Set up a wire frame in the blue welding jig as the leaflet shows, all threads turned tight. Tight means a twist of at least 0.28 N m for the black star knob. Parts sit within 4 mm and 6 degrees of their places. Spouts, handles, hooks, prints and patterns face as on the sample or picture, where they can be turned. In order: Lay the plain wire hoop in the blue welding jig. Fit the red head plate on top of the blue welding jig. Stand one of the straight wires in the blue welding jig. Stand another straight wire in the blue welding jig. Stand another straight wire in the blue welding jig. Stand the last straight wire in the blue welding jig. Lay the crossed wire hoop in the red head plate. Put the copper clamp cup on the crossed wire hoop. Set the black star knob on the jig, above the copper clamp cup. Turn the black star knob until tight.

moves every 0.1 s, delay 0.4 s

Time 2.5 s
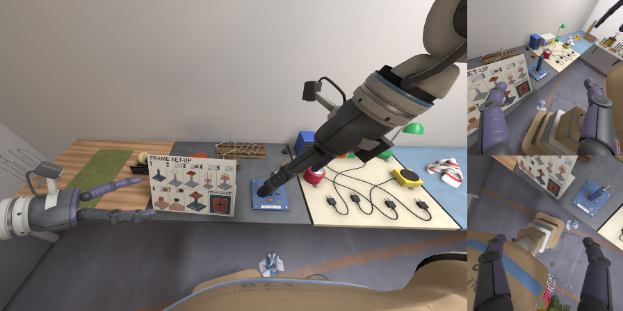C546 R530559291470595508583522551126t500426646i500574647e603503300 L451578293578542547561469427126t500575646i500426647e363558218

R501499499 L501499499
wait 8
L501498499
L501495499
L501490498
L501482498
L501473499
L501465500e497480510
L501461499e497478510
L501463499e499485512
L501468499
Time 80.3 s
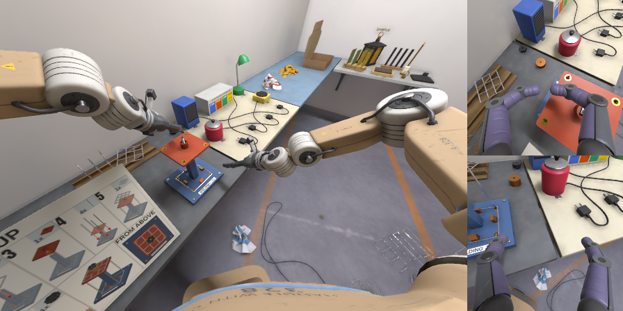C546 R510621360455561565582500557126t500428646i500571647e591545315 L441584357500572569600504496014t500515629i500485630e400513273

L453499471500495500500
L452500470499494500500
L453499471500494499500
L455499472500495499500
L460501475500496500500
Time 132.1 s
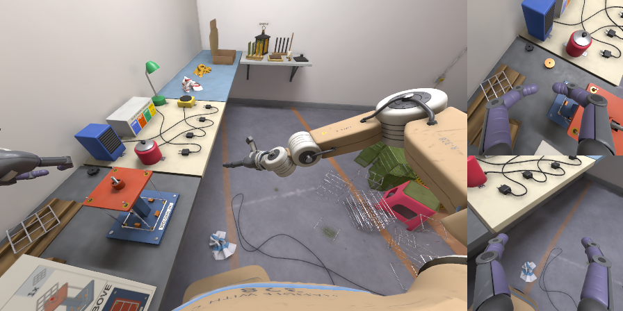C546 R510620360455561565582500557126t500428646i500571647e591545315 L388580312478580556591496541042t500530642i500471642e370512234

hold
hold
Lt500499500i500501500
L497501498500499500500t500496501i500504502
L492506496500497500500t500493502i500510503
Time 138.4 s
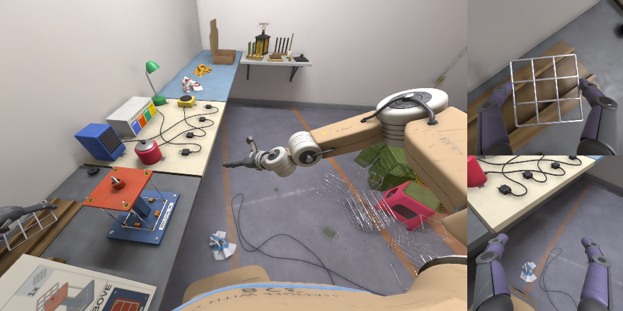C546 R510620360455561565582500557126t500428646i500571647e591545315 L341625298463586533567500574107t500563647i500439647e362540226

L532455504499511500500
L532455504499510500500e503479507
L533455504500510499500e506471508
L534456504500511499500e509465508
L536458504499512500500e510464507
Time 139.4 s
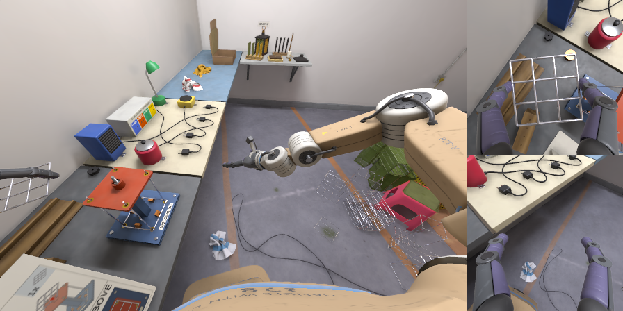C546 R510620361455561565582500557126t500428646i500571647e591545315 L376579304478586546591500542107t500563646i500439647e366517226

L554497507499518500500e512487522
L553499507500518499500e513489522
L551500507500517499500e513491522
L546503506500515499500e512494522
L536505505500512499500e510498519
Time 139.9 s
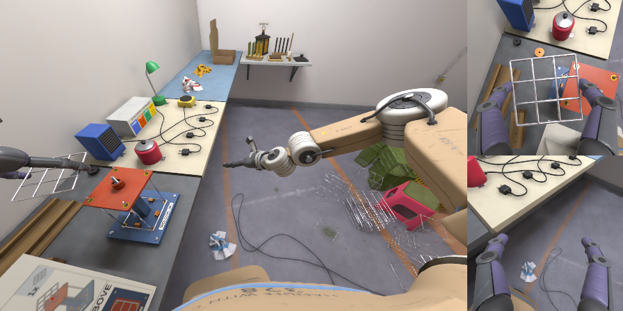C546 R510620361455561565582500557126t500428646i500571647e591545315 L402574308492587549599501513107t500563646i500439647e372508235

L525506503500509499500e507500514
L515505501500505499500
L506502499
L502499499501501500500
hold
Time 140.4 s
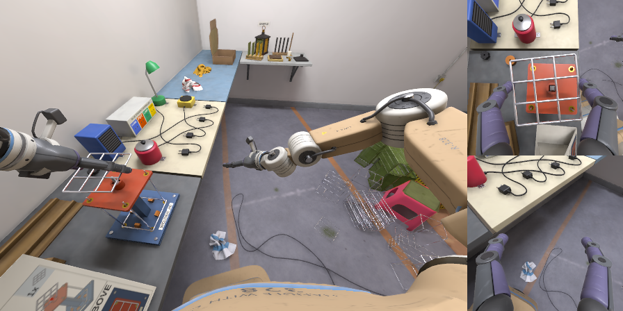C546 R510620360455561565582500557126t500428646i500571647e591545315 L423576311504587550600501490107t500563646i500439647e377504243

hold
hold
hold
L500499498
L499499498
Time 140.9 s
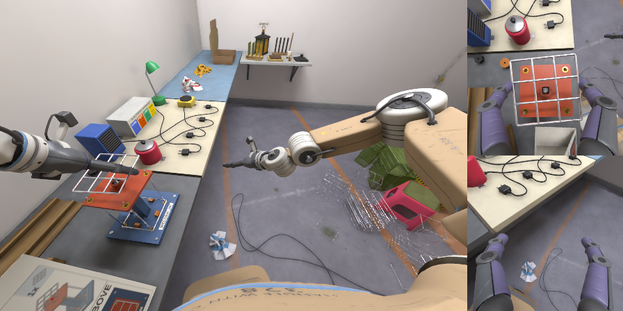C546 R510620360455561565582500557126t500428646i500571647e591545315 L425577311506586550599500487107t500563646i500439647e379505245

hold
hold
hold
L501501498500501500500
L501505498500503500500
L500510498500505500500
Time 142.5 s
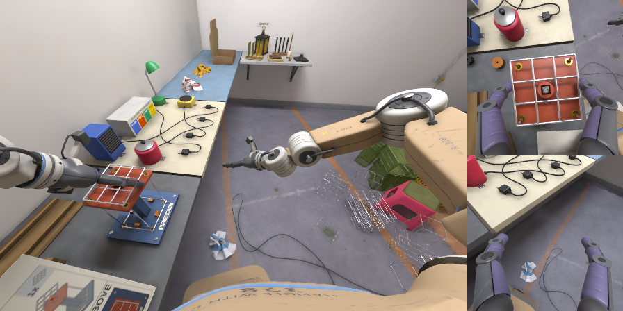C546 R510620360455561565582500557126t500428646i500571647e591545315 L425588310510587549598500480107t500563646i500439647e375512247

L500499499t500495501i500507501
Lt500500501i500500501
Lt500502500i500498500
Lt500504500i500496500
Lt500508499i500492500
Li500492500
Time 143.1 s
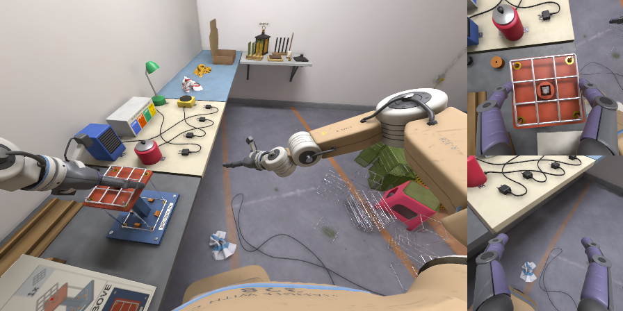C546 R510620360455561565582500557126t500428646i500571647e591545315 L425590310510587549598500480108t500563646i500439647e375513247

hold
Lt500501500
hold
hold
hold
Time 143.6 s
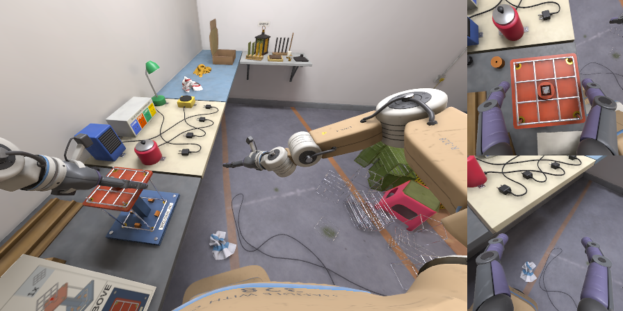C546 R510620360455561565582500557126t500428646i500571647e591545315 L425590310510587549598500480126t500572646i500429647e375513247

hold
L501493499
L500488500
L494485504501498500500
L486485510501496500500t500494500i500505499
L476490518501493500500t500487500i500511499
L467496526501491500500t500488500i500511500e499503501
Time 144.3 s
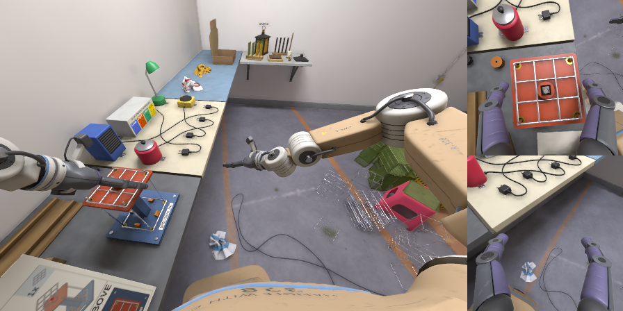C546 R510620360455561565582500557126t500428646i500571647e591545315 L425589310510587549598500480126t500572646i500429647e375512247

L460502531501489500500t500491500i500511500
L456504533502487501500t500495500i500512500
L457506533502487501500t500495500i500511500
L457507533502487500500t500495500i500511500
L459511532503488500500t500494500i500512500
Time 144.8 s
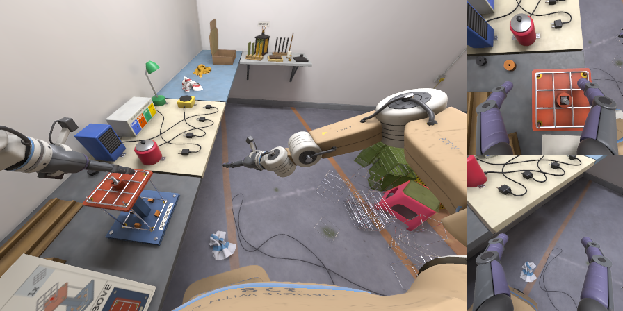C546 R510621361455561565582500557126t500428646i500571647e591545315 L415584318506586551599500489106t500561646i500438647e374512245

L462516530503489501500t500493500i500511500
L468528525502491501500t500492500i500505500
L477539518501493501500t500492500i500504500
L487548510501496501500t500492500
L496551503502498501500t500503500i500503500
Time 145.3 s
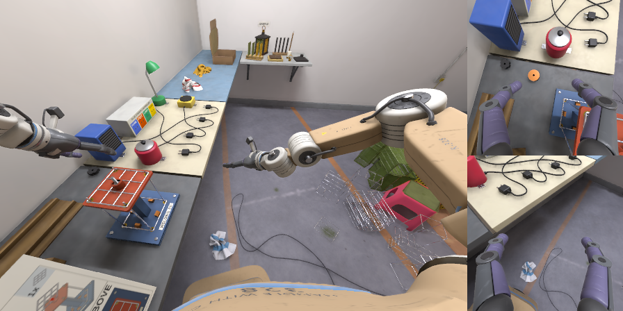C546 R510621360455561565582500557126t500428646i500571647e591545315 L390589338494585553599499513079t500552646i500456647e376519252

L500549499t500498500i500509499e503525510
L502542498501500500500i500502500e504522509
L502529499t500493499i500506499
L501517499t500500499i500497500
L502507498t500498500i500496500
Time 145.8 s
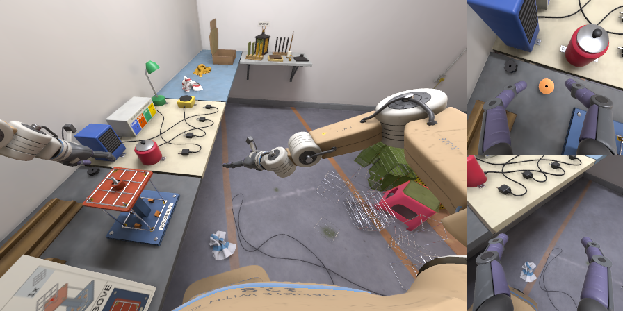C546 R510621360455561565582500557126t500428646i500571647e591545315 L381610345488584553598500522065t500543646i500461647e377529258

hold
hold
hold
hold
L500502500
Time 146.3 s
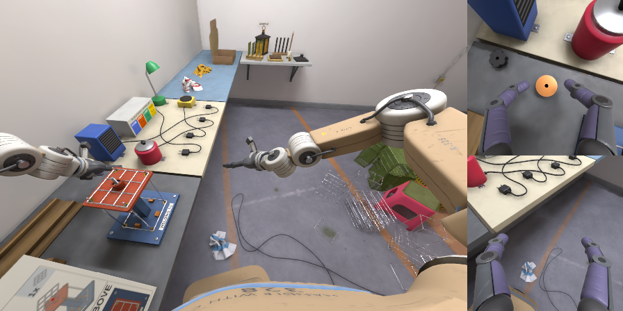C546 R510621360455561565582500557126t500428646i500571647e591545315 L381624345488584553598500522060t500541646i500464646e378537260

L500507500
L501512499
L502515499
L501516499
L501515499
L500511499
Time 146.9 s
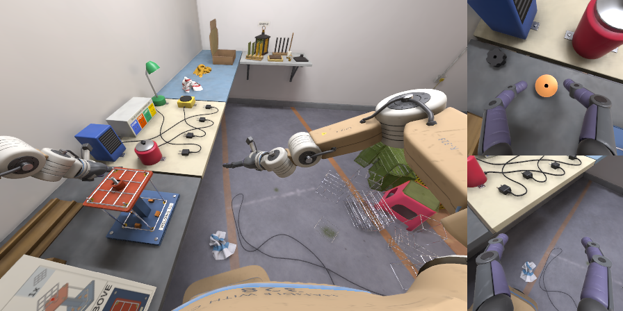C546 R510621360455561565582500557126t500428646i500571647e591545315 L381627345488584553598500522061t500539646i500462646e378538261

L501507499
L501502499
hold
hold
Lt500495500i500505500
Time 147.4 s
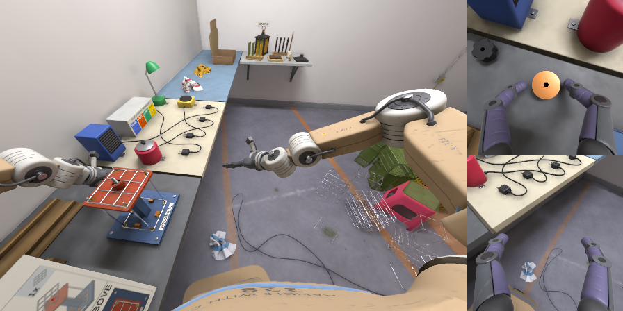C546 R510621360455561565582500557126t500428646i500571647e591545315 L381635345488584553598500522061t500539646i500462646e380544262

hold
Lt500495500
Lt500495500i500505500
Lt500495500i500505500
Lt500495500i500505500
Lt500501500i500505500
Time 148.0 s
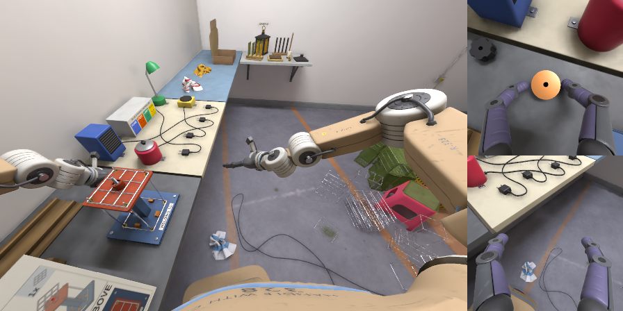C546 R510621360455561565582500557126t500428646i500571647e591545315 L381636345488584553598500522052t500535646i500466646e380544263

Lt500497499
Lt500490498i500513497
Lt500483496i500521494
Lt500482495i500524492
Lt500482495i500525492
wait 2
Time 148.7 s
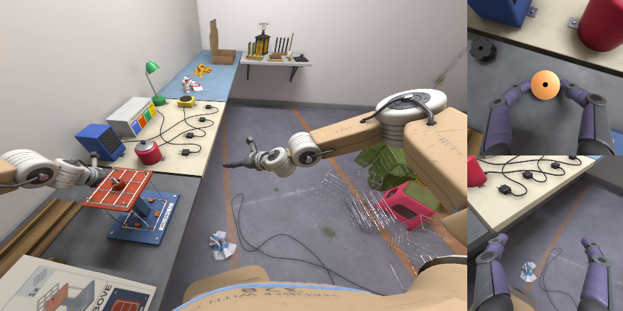C546 R510621360455561565582500557126t500428646i500571647e591545315 L381636345488584553598500522043t500530646i500471647e380544262

L501494499
L502488498
L504477497500501500500
L507467494500503500500
L511457490500505500500
L514452487500506500500
L516449486500507500500
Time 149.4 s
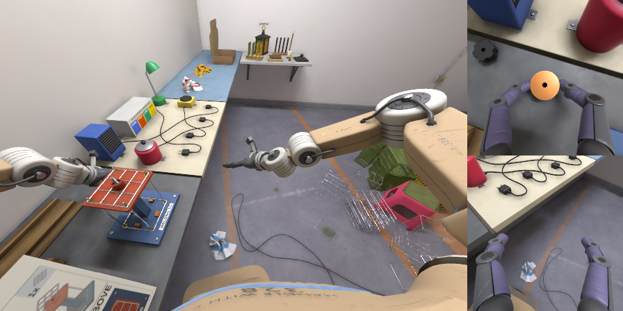C546 R510621360455561565582500557126t500428646i500571647e591545315 L381633345488584553598500522041t500529646i500471646e379543262

L517448486500508500500
L517448485500508500500
L517446485499508500500e500472487
L518446485499508500500e502472487
L518448485499508500500e502475487
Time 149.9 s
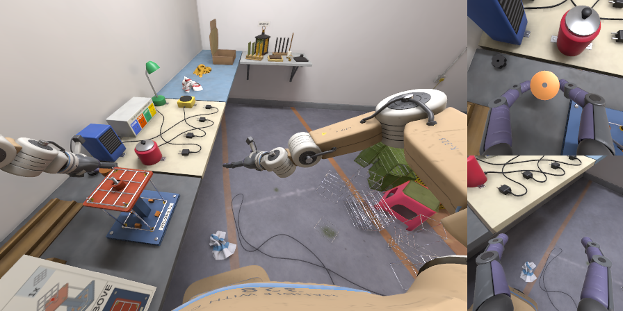C546 R510621360455561565582500557126t500428646i500571647e591545315 L388608339494583555599500511041t500529646i500471646e373528253

L521451482500509500500e502479487
L524454479500511500500e502480486
L530464474499513500500
L535474471499516500500
L538487468499518500500
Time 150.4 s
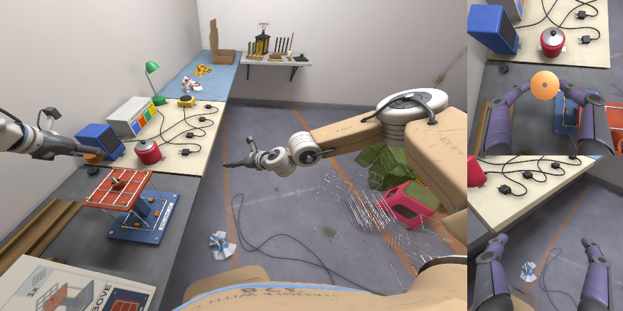C546 R510620360455561565582500557126t500428646i500571647e591545315 L396584332501584555600500498041t500529646i500471646e373517245

L539496467500518499500
L535503470500516499500
L529507475499513500500
L520508483499510500500
L512506490500506499500
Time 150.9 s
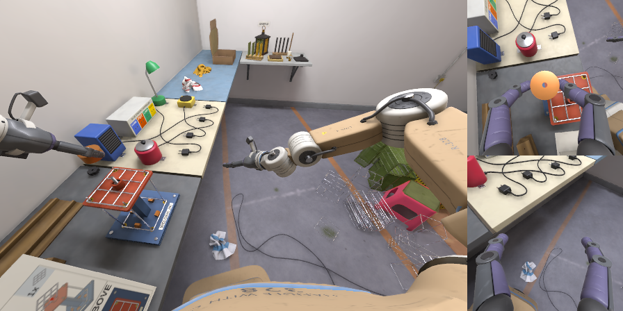C546 R510620360455561565582500557126t500428646i500571647e591545315 L413571318515584552596501471041t500529646i500471646e372510237

L505503495
L503500497
L501498498499500500500
hold
hold
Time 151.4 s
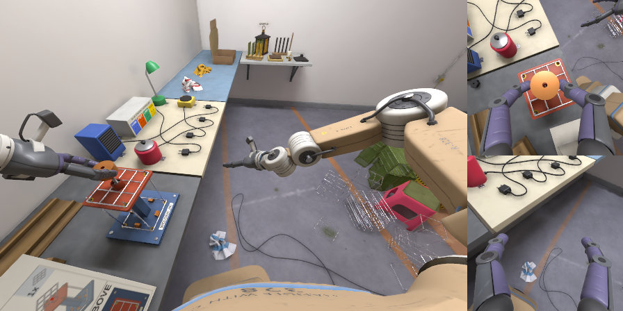C546 R510620360455561565582500557126t500428646i500571647e591545315 L424575309525583549589500455041t500529646i500471646e370512235

hold
L501499499
L502501499
L502502498
L502503498
L501504499
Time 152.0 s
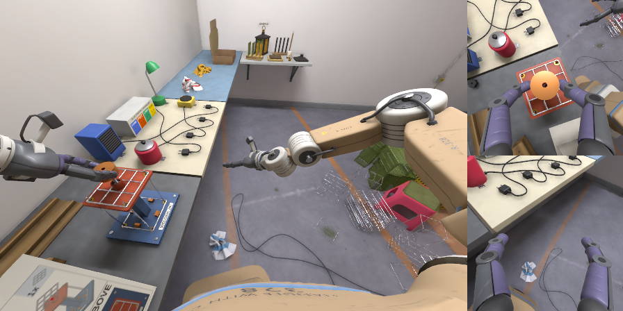C546 R510620360455561565582500557126t500428646i500571647e591545315 L424575308525584548589500455041t500529646i500471646e370513235

L501504499
L501503499
L501504498e501500502
L501504498e500500501
L501503499e500501502
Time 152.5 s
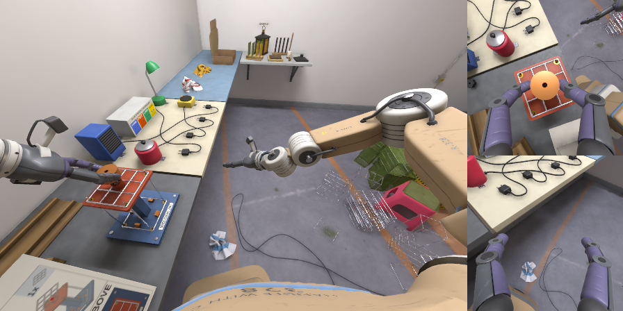C546 R510620360455561565582500557126t500428646i500571647e591545315 L425578308525584548589500455041t500529646i500471646e369514235

L501504499e500502503
L501504499
L501504498
L501503498
L501503499
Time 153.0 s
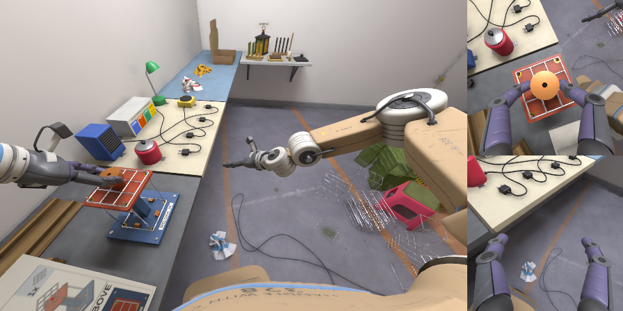C546 R510620360455561565582500557126t500428646i500571647e591545315 L425581308525584548589500455041t500529646i500471646e369514236

L501504499
L500504499
L500504499
L501504499
L501504499
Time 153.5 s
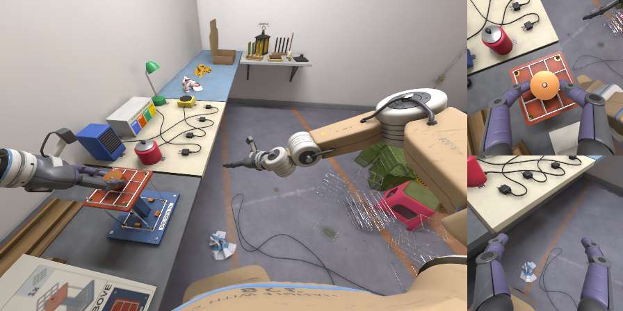C546 R510621360455561565582500557126t500428646i500571647e591545315 L425584308525584548589500455041t500529646i500471646e369516236

L501503499
L501502499
L501502498
hold
L501498499
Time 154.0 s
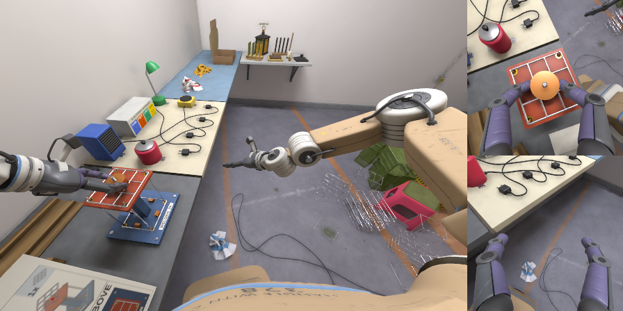C546 R510621360455561565582500557126t500428646i500571647e591545315 L425587308525584548589500455041t500529646i500471646e369517237

hold
hold
hold
hold
hold
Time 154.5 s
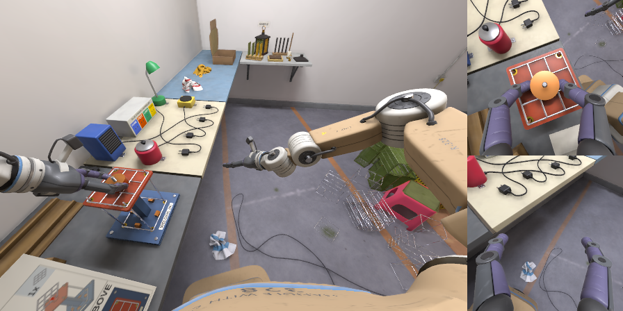C546 R510621361455561565582500557126t500428646i500571647e591545315 L425587308525584548589500455041t500529646i500471646e369518237

L501499499t500490498i500516496
Lt500498500i500503500
Lt500502500i500498500
Lt500503500i500496500
Lt500508500i500493500
Lt500510500i500491500
Lt500507500i500494500
Lt500503500i500497500
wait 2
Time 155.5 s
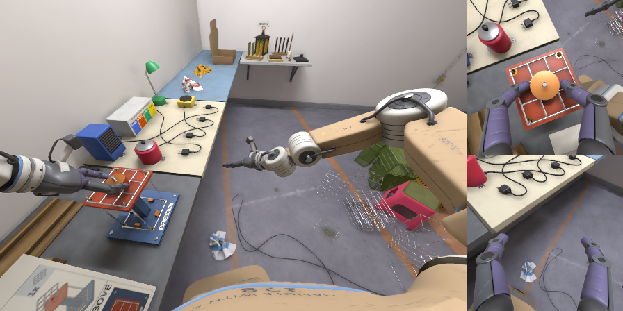C546 R510621361455561565582500557126t500428646i500571647e591545315 L425587308525584548589500455052t500535646i500466647e369518237

L501494499
L500488499
L497480501501499500500
L492475504501496500500t500496500i500504500
L483475510502492500500t500495499i500507499
L474480516503489501500t500496500i500504500
L466487521503485501500t500494499i500509499
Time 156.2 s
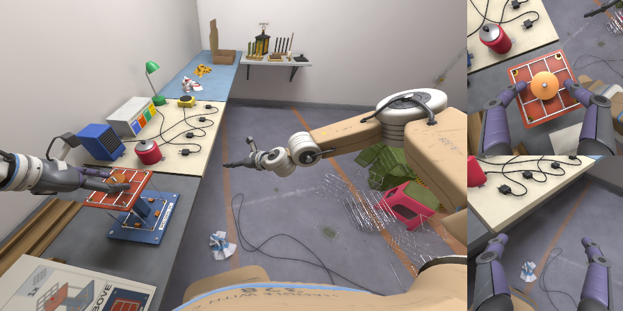C546 R510621360455561565582500557126t500428646i500571647e591545315 L425585308525584548589500454062t500540646i500461647e369517237

L461493524504483501500t500500501i500499500
L458497526504481501500t500501500
L458499525505481501500e502501507
L459502525505481501500e503500509
L459505525505481501500
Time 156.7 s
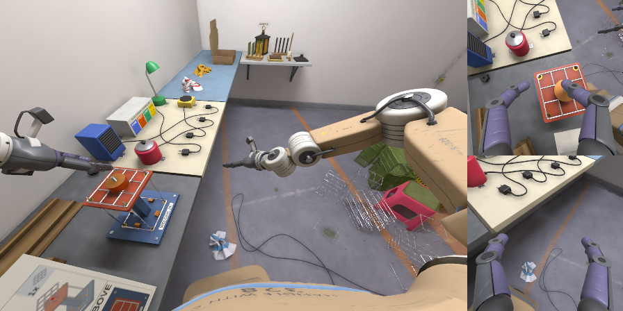C546 R510621361455561565582500557126t500428646i500571647e591545315 L413575315517582555595501469051t500535646i500467646e369515234

L460512525505482501500
L462520524504483502500
L464529522504484502500
L469536520504486501500
L471540518504487501500
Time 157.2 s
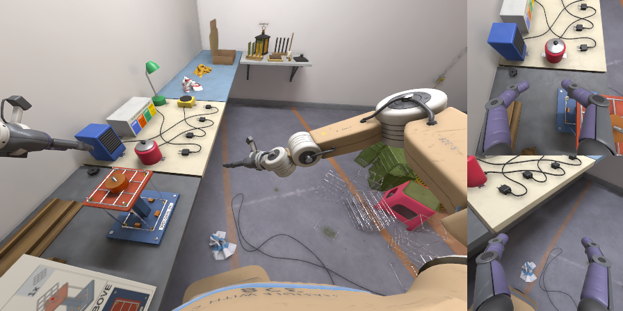C546 R510621360455561565582500557126t500428646i500571647e591545315 L390576330496578563600503503053t500535646i500465646e369516237

L472542517504487501500
L473542517504487501500
L473542517504488501500
L474541517504488501500
L475541516504488501500
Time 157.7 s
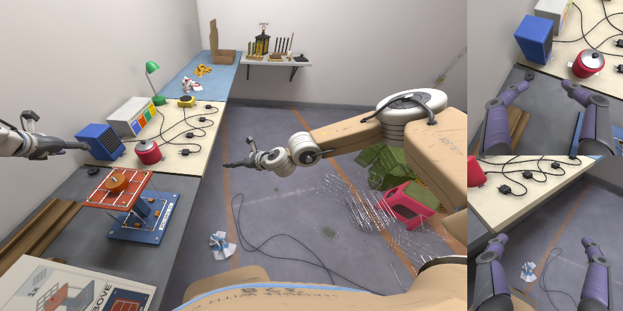C546 R510621360455561565582500557126t500428646i500571647e591545315 L370594343476574563595503532053t500535646i500465646e371526249

L478537515503490501500
L482530512503492501500
L487521508502494501500
L494511504502496501500
L499504501
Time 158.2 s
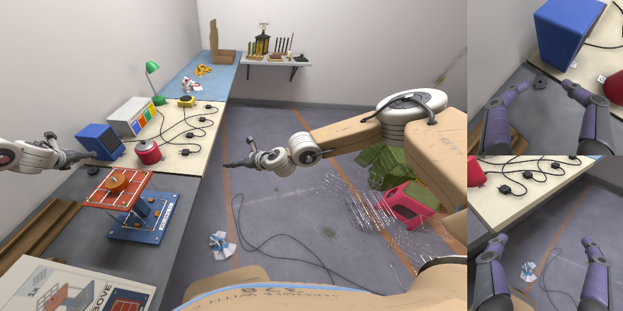C546 R510621360455561565582500557126t500428646i500571647e591545315 L356614351463570561586501551053t500535646i500465646e376538259

hold
L501499499500500500500
hold
hold
L501502498
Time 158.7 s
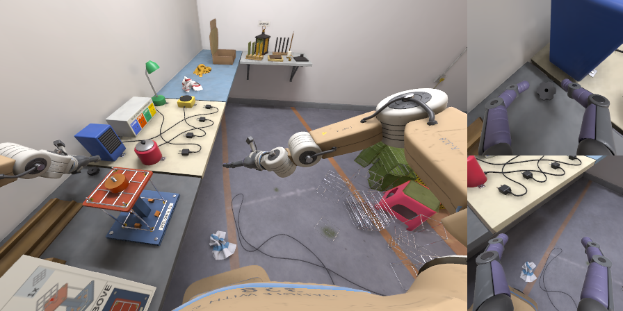C546 R510621360455561565582500557126t500428646i500571647e591545315 L349624356456568559581500559053t500535646i500465646e382547265

L502507498
L502512499
L502515499
L501516498
L501514498
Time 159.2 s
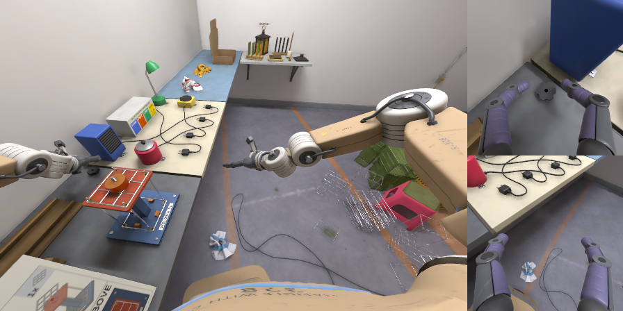C546 R510621360455561565582500557126t500428646i500571647e591545315 L349625356457568559581500559053t500535646i500465646e383548265

L502510499
L501507498
L501502498
hold
hold
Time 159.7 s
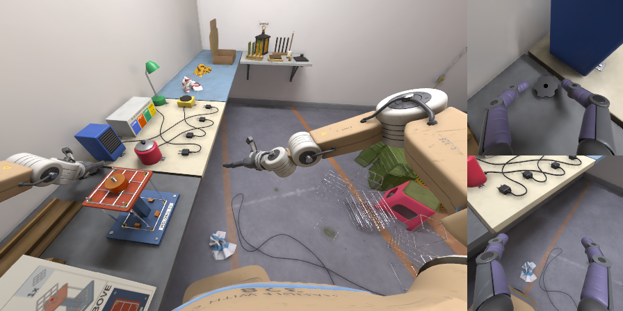C546 R510621360455561565582500557126t500428646i500571647e591545315 L350634356457568559581500559053t500535646i500465646e386554267

Lt500495500i500504500
hold
Lt500495500i500504500
Lt500495500i500504500
Lt500495500i500504500
Lt500495500i500504500
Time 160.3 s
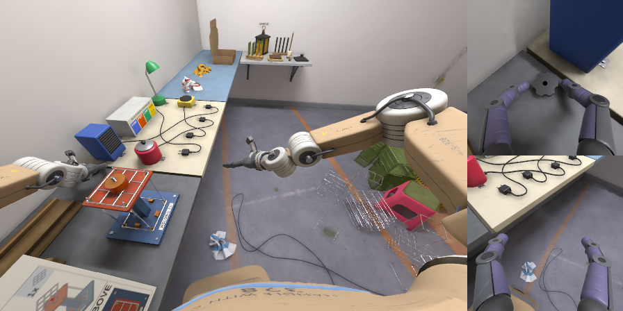C546 R510621360455561565582500557126t500428646i500571647e591545315 L350636356457568559581500559050t500533646i500467646e387556267

Lt500495500i500504500
Lt500495500i500504500
Lt500495500i500504500
Lt500499500i500501500
Lt500493497i500511497
